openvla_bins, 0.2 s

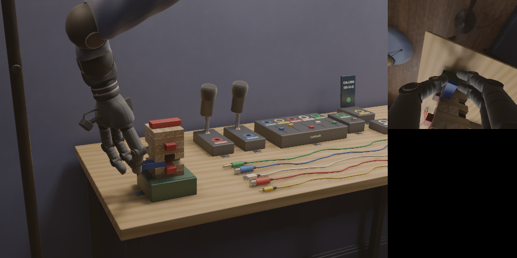R -149 84 1135, 24 89 39, -65 -15 75, 19, tips 0 -21 176, 15 19 178, -15 22 178. Base. Camera 532, 0 -95 -31

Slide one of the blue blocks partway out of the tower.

127 128 127 128 128 128 34 128 126 128 128 128 128 128 129 129 128 128 128
